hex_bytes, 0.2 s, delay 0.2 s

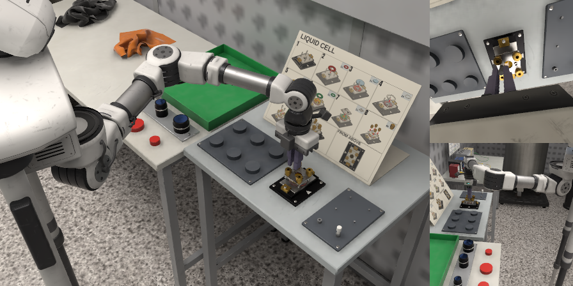R 176 927 1004, 0 100 1, 64 1 -77, 10. Base. Camera 1006, -3 64 76, 100 4 0

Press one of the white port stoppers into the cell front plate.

800800800800800800C74800800800
